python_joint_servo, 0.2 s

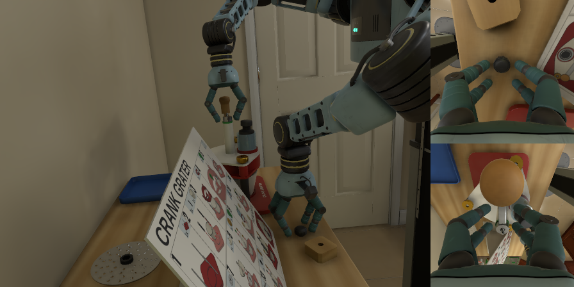R joints 115 28 -127 102 -67 56 60, 462 -87 236, 0 12 -99, -100 -1 0, 36, tips 19 -26 131, 19 26 131, -19 26 131, -19 -26 131. L joints 52 43 -98 110 -130 69 84, 333 138 18, 0 0 -100, 99 14 0, 39, tips 19 27 131, 19 -28 131, -19 -27 131, -19 26 131. Torso joints 810. Base. Camera 485 810 414, 2 -96 -27, -99 1 -10
right.servo_j([2.004, 0.483, -2.224, 1.776, -1.177, 0.978, 1.040])
right.gripper.move(0.036)
right.move_thumb(0.019, -0.026, 0.131)
right.move_index(0.019, 0.026, 0.131)
right.move_middle(-0.019, 0.026, 0.131)
right.move_ring(-0.019, -0.026, 0.131)
left.servo_j([0.915, 0.757, -1.716, 1.918, -2.266, 1.211, 1.472])
left.gripper.move(0.039)
left.move_thumb(0.019, 0.027, 0.131)
left.move_index(0.019, -0.028, 0.131)
left.move_middle(-0.019, -0.027, 0.131)
left.move_ring(-0.019, 0.026, 0.131)
torso.move(0.810)
base.move(0.000, 0.000, 0.000)

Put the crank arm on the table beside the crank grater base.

right.gripper.move(0.026)
right.move_thumb(0.019, -0.020, 0.131)
right.move_index(0.019, 0.021, 0.131)
right.move_middle(-0.019, 0.021, 0.131)
right.move_ring(-0.019, -0.021, 0.131)
left.servo_j([0.914, 0.757, -1.716, 1.916, -2.266, 1.210, 1.471])
left.move_thumb(0.019, 0.028, 0.131)
left.move_index(0.019, -0.027, 0.131)
left.move_ring(-0.019, 0.027, 0.131)
